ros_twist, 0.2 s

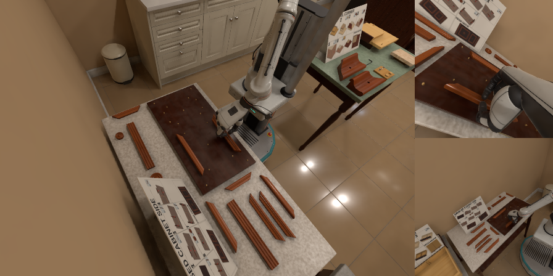R 452 150 46, 0 0 -100, 97 -25 0, 0, tips 24 49 155, 26 77 157, 9 64 89, -14 61 80, -31 59 73. Base. Camera 907 449 873, -38 -35 -86, -76 64 7

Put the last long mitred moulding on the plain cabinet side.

twist: {linear: {x: -0.004, y: 0.001, z: -0.004}, angular: {x: 0.01, y: -0.02, z: 0.00}}
gripper: {position: 0.000}
thumb: {thumb_x: 0.000, thumb_y: 0.000, thumb_z: 0.000}
index: {index_x: 0.000, index_y: 0.000, index_z: 0.000}
middle: {middle_x: 0.000, middle_y: 0.000, middle_z: 0.000}
ring: {ring_x: 0.000, ring_y: 0.000, ring_z: 0.000}
little: {little_x: 0.000, little_y: 0.000, little_z: 0.000}
cmd_vel: {linear: {x: 0.000, y: 0.000}, angular: {z: 0.00}}
